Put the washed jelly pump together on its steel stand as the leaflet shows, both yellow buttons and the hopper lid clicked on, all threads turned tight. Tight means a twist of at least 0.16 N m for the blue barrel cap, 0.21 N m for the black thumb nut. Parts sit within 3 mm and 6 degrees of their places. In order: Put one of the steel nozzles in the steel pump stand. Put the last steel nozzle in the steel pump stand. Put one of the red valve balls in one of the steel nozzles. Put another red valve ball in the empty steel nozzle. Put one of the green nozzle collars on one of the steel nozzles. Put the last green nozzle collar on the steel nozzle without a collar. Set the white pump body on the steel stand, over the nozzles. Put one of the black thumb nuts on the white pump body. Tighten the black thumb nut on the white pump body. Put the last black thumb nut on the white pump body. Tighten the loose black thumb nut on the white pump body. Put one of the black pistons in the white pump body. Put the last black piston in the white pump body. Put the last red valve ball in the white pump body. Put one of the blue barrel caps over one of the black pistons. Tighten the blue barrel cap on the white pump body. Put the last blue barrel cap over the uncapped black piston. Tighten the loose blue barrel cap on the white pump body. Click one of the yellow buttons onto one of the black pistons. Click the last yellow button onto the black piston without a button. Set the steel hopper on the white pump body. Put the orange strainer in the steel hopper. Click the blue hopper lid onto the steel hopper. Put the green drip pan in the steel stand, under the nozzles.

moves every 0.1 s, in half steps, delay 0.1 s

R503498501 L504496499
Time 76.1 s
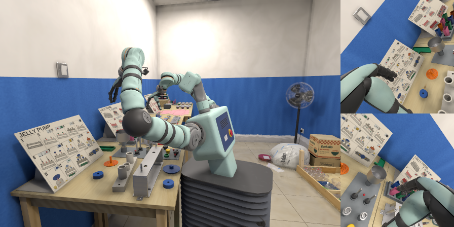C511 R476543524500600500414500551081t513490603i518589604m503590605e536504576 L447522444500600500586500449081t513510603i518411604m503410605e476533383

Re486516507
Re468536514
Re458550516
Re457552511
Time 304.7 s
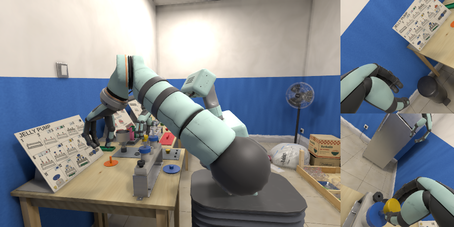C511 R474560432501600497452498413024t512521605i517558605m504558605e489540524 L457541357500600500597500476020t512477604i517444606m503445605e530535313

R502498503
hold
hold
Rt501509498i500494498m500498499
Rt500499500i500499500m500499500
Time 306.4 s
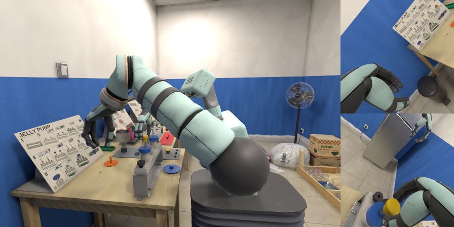C511 R474559433501600497452498413040t513513605i517565605m503565605e489539524 L457541357500600500597500476020t512477604i517444606m503445605e530535313

R503478501
hold
hold
hold
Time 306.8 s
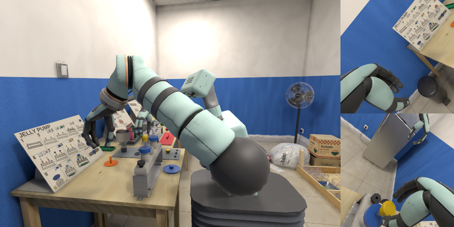C511 R474556433501600497452498413040t513513605i517565605m503565605e489538524 L457541357500600500597500476020t512477604i517444606m503445605e530535313

hold
R504498502
hold
hold
R502496503
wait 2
L504494502
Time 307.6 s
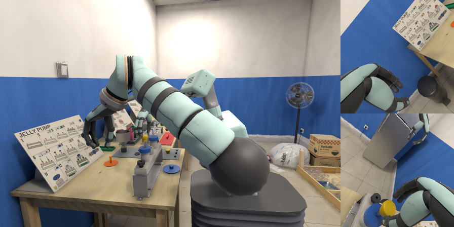C511 R474556433501600497452498413040t513513605i517565605m503565605e490538524 L457541357500600500597500476020t512477604i517444606m503445605e530535313

R506488501e506488501 L506486501e501490502
R507472500e514466503 L507472500e508470502
R508458502e521450503 L508458502499500503500e512452500
R508448502499500503500e524442501 L508446502e509442499
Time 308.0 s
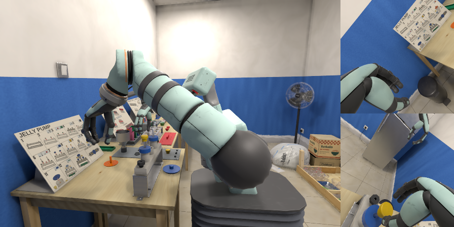C511 R474551433501600497452498413040t513513605i517565605m503565605e493530524 L457535356499600499597501476020t512477604i517444606m503445605e532529313

R506442501e525440498 L507440503e500442500
R503444501e522444497 L504444502e494448502
R499454503e518452498 L498452501e496456501
R499460503e515458497 L498458501e496460501
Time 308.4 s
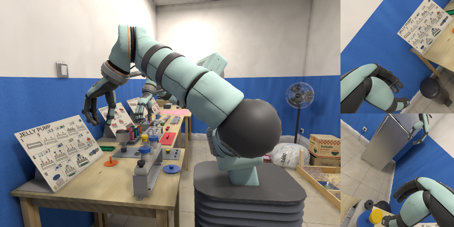C511 R475539433500600497452497413040t513513605i517565605m503565605e498517524 L458523356499600499597501476020t512477604i517444606m503445605e532517313

R501460502e515460497 L499460503e496462498
R502458503e516456495 L502456503e494462499
R502456503500500500500e514456496 L504454502e493462500
R501460502e513462494 L502460503e493466500
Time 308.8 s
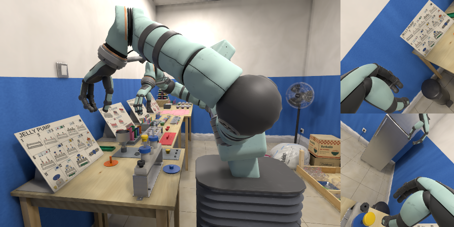C511 R475530433500600497452497413040t513513605i517565605m503565605e502507524 L458514356499600499597501476020t512477604i517444606m503445605e532508313

R501462502e511464495 L499462503e491468501
R499464503e511466495 L498464501e491470501
R499468503e509468496 L499468503e491472501
R499476503499500498500e508474497 L499476503500500500500e496472501
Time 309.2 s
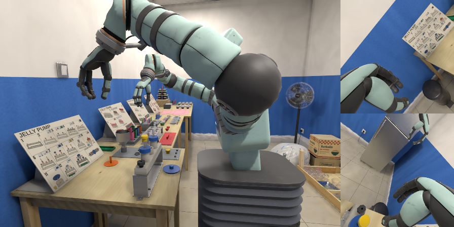C511 R474523433501600497452498413040t513513605i517565605m503565605e504499523 L457507356499600500597501476020t512477604i517444606m503445605e531501313

Re503486498 L499488503e497482499
R501498502 Le496494501
hold
L501496502500500500500
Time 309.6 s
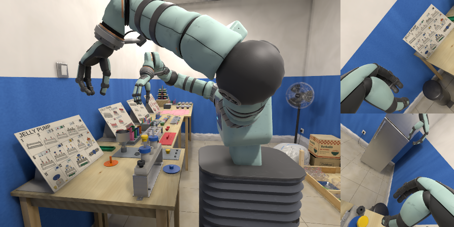C511 R474522433502600496452498413040t513513605i517565605m503565605e505498523 L457506356499600500597500476020t512477604i517444606m503445605e531499313

hold
R505494504
R511500521
R515510545t500499500i500501500m500501500
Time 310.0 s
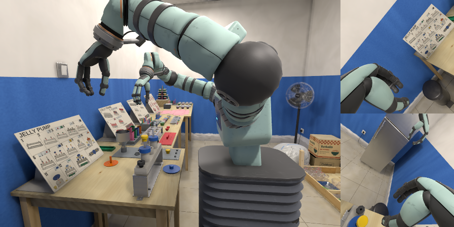C511 R474522434501600496452498413040t513513605i517565605m503565605e505498525 L456506356500600500597500476020t512477604i517444606m503445605e531499313

R521530572
R526554595503500501500
R530570605
R532576608
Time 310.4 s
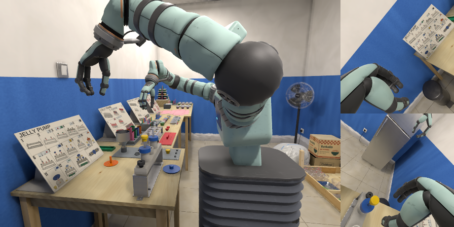C511 R479534453500600497451498413041t513512605i517566605m503566605e514506542 L456506357499600500597500476020t512477604i517444606m503445605e531499313

R532578608
R531580606
R530580605503500498500
R530582605504500499500
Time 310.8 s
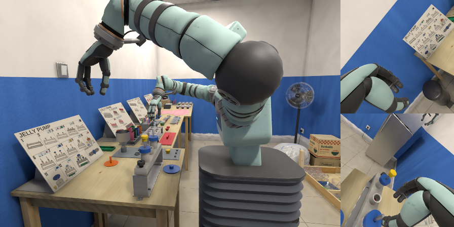C511 R485552476500600498451498413041t513512605i517566605m503566605e532517561 L457506357499600500597501476020t512477604i517444606m503445605e531499313

R531582602
R530582600
R527584597
R527586592503498501500
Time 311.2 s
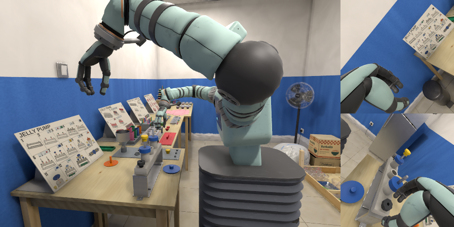C511 R490568495500600498451498413041t513512605i517566605m503566605e548521569 L457506357499600500597501476020t512477604i517444606m503445605e531499313

R525586586
R523588583503500501500
R521592572
R519594562
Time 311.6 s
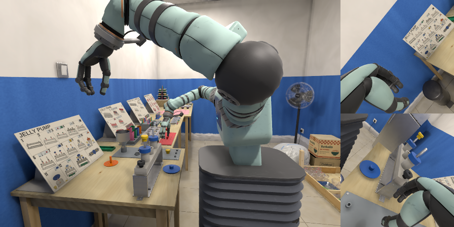C511 R496591516500600499452499412041t513512605i517566605m503566605e564524572 L457506357499600500597500476020t512477604i517444606m503445605e531499313

R513582542
R509564521503500501500
R505536508
hold
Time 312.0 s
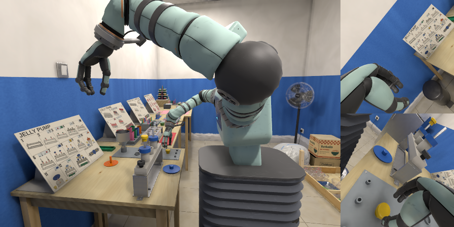C511 R497605522500600500452499412041t513512605i517566605m503566605e566530572 L456506357499600500597500476020t512477604i517444606m503445605e531499313

hold
hold
hold
R500498500
R499496498
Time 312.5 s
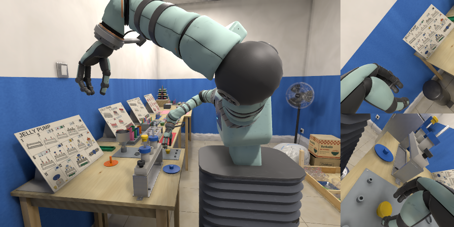C511 R497606522500600500452500412041t513512605i517566605m503566605e566531572 L457506357499600500597500476020t512477604i517444606m503445605e531499313

hold
hold
R502512499
R503524498t500503500i500497500m500497500
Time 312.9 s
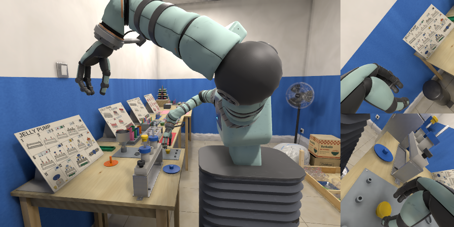C511 R497606522500600500452500412041t513512605i517566605m503566605e565532572 L456506357499600500597500476020t512477604i517444606m503445605e531499313

R503526498i500498500m500499500
R502522499t500509499i500495499m500497499
R502512499500500500500t500502500i500499500m500499500
Rt500507499i500495500m500497500
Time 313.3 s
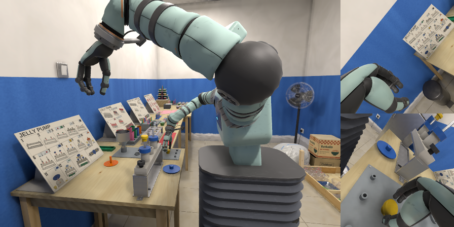C511 R497612521500600500452500412033t513518604i517562605m503564605e565535572 L456506357499600500597500476020t512477604i517444606m503445605e531499313

Rt500498500i500500501m500499500
Rt500501500i500499500m500498500
Rt500503500i500495500m500495500
hold
Rt500501500i500497500m500495500
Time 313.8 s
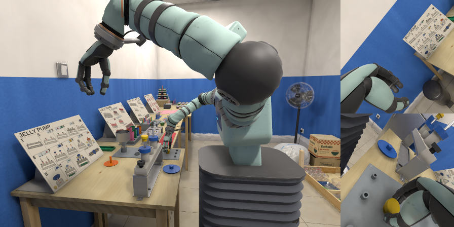C511 R497612521500600500452500412027t513520604i517559605m503559605e565535572 L457506357499600500597500476020t512477604i517444606m503445605e531499313

Rt500499500i500501500
Rt500506499i500495499m500499499
Rt501513497i500491498m500498499
hold
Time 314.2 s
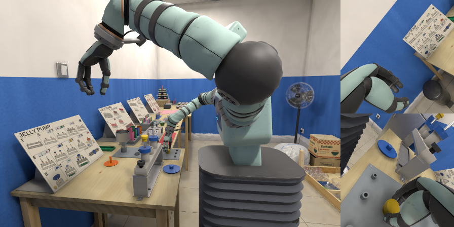C511 R497612521500600500452500412026t513519604i517558605m503558605e565535572 L456506357499600500597500476020t512477604i517444606m503445605e531499313

Rm500497499
hold
Rt501512498i500491498m500496499
Rt501512497
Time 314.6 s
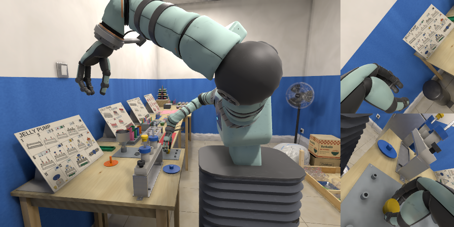C511 R497612521500600500452500412025t513521604i518558605m503558605e565535572 L457506357499600500597500476020t512477604i517444606m503445605e531499313

hold
R500494500t501513497
R500476500
R501454497t501514497
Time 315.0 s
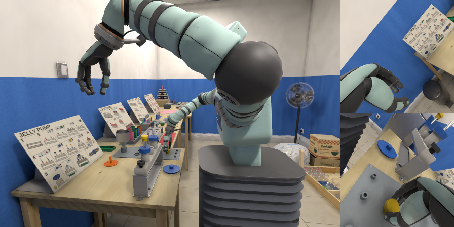C511 R497610521500600500452500412024t513521604i518558606m503557605e565534572 L456506357499600500597500476020t512477604i517444606m503445605e531499313

R498430489500502500500i499490497
R495410477
R488396460500504500500t502516496i499489497m501495499
R483392444499506498500m501495498e473460496
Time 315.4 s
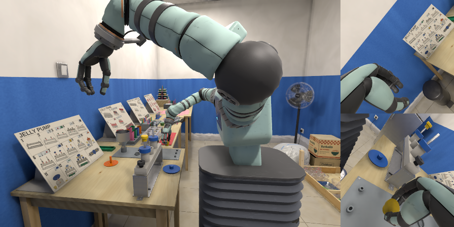C511 R495592516500600501450500413024t513521604i518557605m503557605e564524572 L457506357499600500597500476020t512477604i517444606m503445605e531499313

R477398429499506498500e461476495
R474404419498508501500m500495498e445490488
R469410413498508501500e426498482
R469420408497508499500
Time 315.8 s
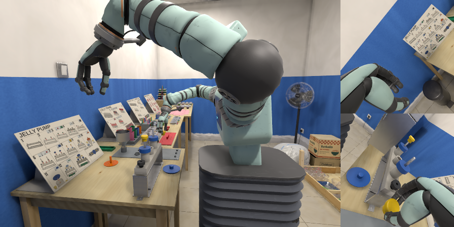C511 R489571499500600501446500416024t513521604i518557605m504557605e553520570 L457506357499600500597500476020t512477604i517444606m503445605e531499313

R466422405498510501500
R469428405500510500500
R473438410498510501500
R476452423498508501500
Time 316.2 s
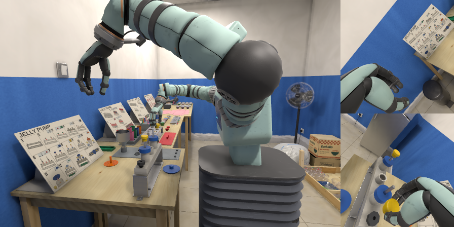C511 R482556479500600501440501420024t513521605i518557605m504557605e532518561 L456506357500600500597500476020t512477604i517444606m503445605e531499313

R484478446498506501500
R492502469
R500508488
R502502499
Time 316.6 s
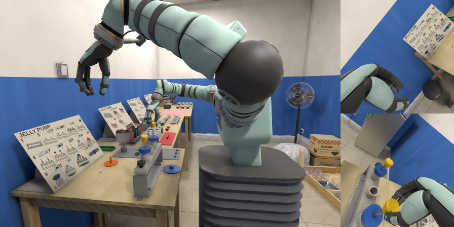C511 R479554470500600500437500422024t513521605i518557605m504557605e524518555 L456506356499600500597500476020t512477604i517444606m503445605e531499312

hold
hold
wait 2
R504498502
hold
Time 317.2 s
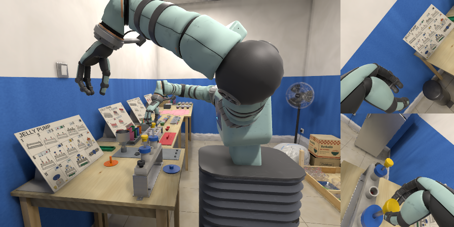C511 R479554470500600500438500422024t513521605i518557605m504557605e524518555 L456506356499600500597500476020t512477604i517444606m503445605e531499312

R502498503
hold
hold
hold
R503504501501500497500
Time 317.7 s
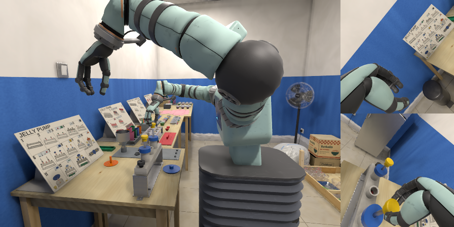C511 R479555471500600500437500422024t513521605i518557605m504557605e524518555 L456506357499600500597500476020t512477604i517444606m503445605e531499312

R504512502502500496500
R504514502
R503512501
R503510501
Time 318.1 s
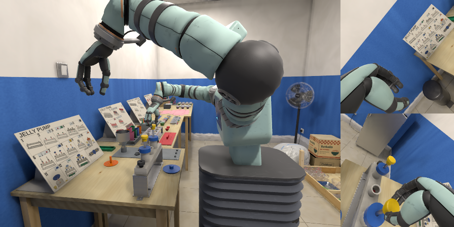C511 R479557471502600501438502422024t513521605i518557605m504557605e524520555 L456506357499600500597500476020t512477604i517444606m503445605e531499312

R503510501
R503510501
R501510502
hold
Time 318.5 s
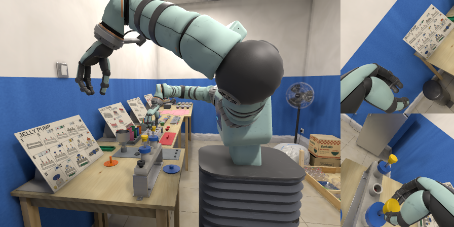C511 R480559470501600501438502422024t513521605i518557605m504557605e524521555 L457506356499600500597501476020t512477604i517444606m503445605e531499312

hold
R501502502
R501498502
R501498502
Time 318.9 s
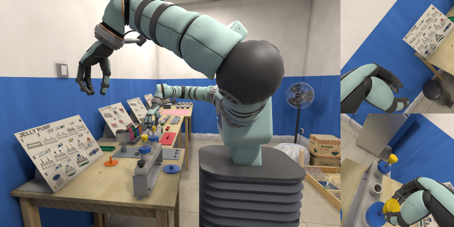C511 R479559471502600501437502422024t513521605i518557605m504557605e524521555 L457506356499600500597500476020t512477604i517444606m503445605e531499313

L504496502
hold
R503498501
Rt502513497i499492498m500497500
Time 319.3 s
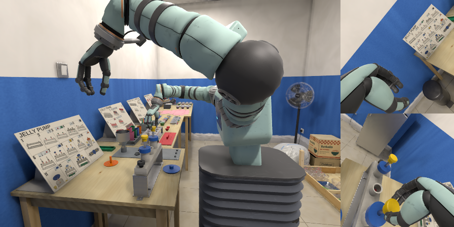C511 R479559471502600501438502422024t513521605i518557605m504557605e524521555 L457506357499600500597500476020t512477604i517444606m503445605e531499313

Rt501504499i500497499m500499500
Rt500499500i500501500m500501500
Rt500499500i500501500
Rt500499500i500502500m500502500
Rt500498500i500502500m500503500
Rt500494500i500505500m500506500
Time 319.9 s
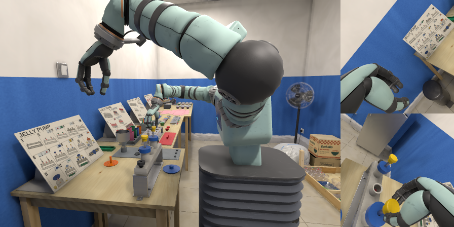C511 R479559470502600501438502422028t513518605i518560605m503559605e524521555 L457506357499600500597500476020t512477604i517444606m503445605e531499312

Ri500505500
hold
Rt500499500m500502500
hold
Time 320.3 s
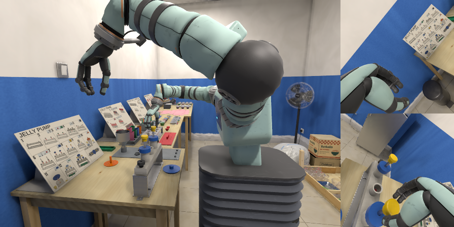C511 R479559470502600501438502422039t513513605i518565605m503565605e524521555 L457506357499600500597500476020t512477604i517444606m503445605e531499312

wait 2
R504484502
R504472502
R503480501
hold
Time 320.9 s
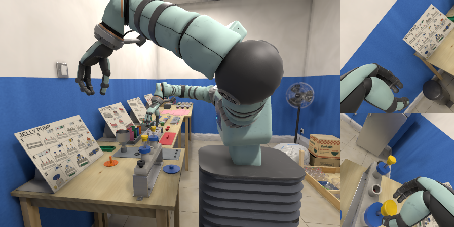C511 R479556471502600501437502422039t513513605i518565605m503565605e524518555 L457506357499600500597500476020t512477604i517444606m503445605e531499312

R503496501
hold
Ri500501500
Rt500495501i500508500m500503500
Rt500480499i500523496m500515499
Rt499467493i500533491m500530494
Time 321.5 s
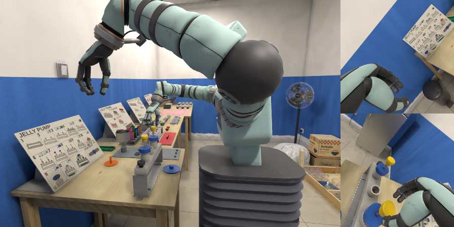C511 R479556471502600501438502422046t513510605i518570605m503567605e524518555 L457506357499600500597500476020t512477604i517444606m503445605e531499312

Rt499465487i500535485m500536489
Rt499474486i500524487m500530487
Rt500486489
Rt501494494m500508495
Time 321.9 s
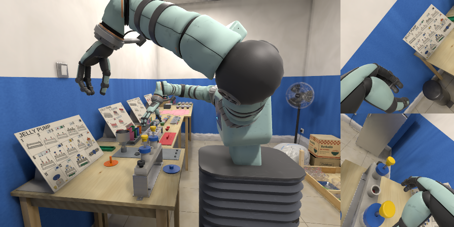C511 R479556471502600501437502422081t512472593i518608591m503606594e524518555 L457506357499600500597500476020t512477604i517444606m503445605e531499312

Rt501498497
R499496503
R488492518500502500500
R473488535500506500500t500502503i500497503m500497503
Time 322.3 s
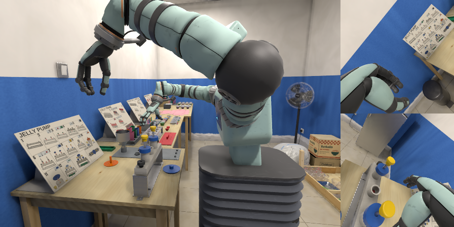C511 R479556471502600501437502422081t513469589i518610589m503611591e524518555 L457506357499600500597500476020t512477604i517444606m503445605e531499313

R453494557500510500500t500508507i500492507m500491507
R437506575500512500500t500511509i500489509m500487509
R424516585499514503500t500510507m500494504
R420522590499514503500t500507504i500494504m500495503
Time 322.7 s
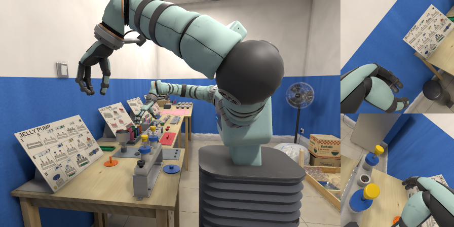C511 R467556484502600500432502427081t513477596i518602597m503601599e528520558 L457506357499600500597501476020t512477604i517444606m503445605e531499312

R422524592501516502500t500499500i500497501m500499500
R420526590501516502500t500499498i500494502m500496501
R421526587502514503500t500497498i500499501m500498502
R424528588502514503500t500502501
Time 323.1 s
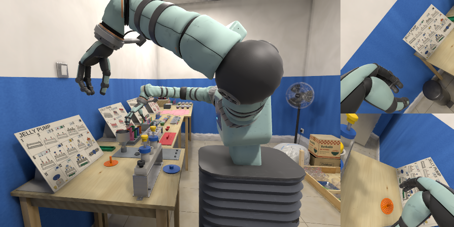C511 R449562504502600500424501435081t513480598i518595600m503597600e526525557 L457506357499600500597501476020t512477604i517444606m503445605e531499312

R427530586501516502500t500504502i499500500m500501500
R428532583501516502500t500501501i499500500m501500500
R429532578502514503500t500501501m501500500
R436534570502512503500m500499500
